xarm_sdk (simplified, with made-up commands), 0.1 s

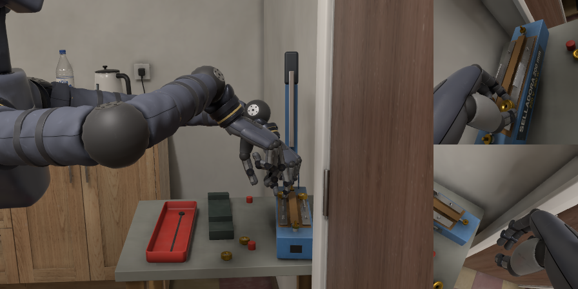R 592 -179 201, 0 0 -100, 97 -24 0, 11, tips 15 34 125, 23 59 125, 7 60 126, -10 40 66, -21 39 60. L 697 65 81, 2 -5 -100, -44 89 -5, 5, tips 17 -33 124, 15 -63 125, 7 -44 63, -10 -43 56, -22 -42 51. Base. Camera 375 -1163 525, 13 96 -24, 99 -14 -2
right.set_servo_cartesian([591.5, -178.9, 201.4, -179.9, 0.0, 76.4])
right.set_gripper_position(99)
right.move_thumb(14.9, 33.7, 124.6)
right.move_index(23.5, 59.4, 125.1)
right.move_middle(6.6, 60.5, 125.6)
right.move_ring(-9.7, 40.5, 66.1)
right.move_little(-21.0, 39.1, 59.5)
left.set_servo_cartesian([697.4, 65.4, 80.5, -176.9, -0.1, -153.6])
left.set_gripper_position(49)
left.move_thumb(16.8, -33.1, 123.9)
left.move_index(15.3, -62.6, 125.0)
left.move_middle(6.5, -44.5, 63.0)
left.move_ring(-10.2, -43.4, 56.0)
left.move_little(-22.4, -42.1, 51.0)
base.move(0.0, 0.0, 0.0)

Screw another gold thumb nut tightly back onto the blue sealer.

right.set_servo_cartesian([591.1, -178.4, 201.8, -179.9, 0.0, 76.4])
right.set_gripper_position(97)
right.move_thumb(14.9, 33.5, 124.6)
right.move_index(23.5, 58.8, 125.0)
right.move_middle(6.6, 60.6, 125.6)
right.move_ring(-9.7, 40.6, 65.5)
right.move_little(-20.8, 39.0, 59.5)
left.set_servo_cartesian([698.2, 66.5, 83.3, -176.6, 0.1, -154.0])
left.set_gripper_position(0)
left.move_thumb(15.4, -47.7, 118.9)
left.move_index(17.8, -46.4, 119.2)
left.move_ring(-10.2, -43.5, 55.7)
left.move_little(-22.1, -42.2, 51.2)
base.move(0.1, 0.0, 0.0)
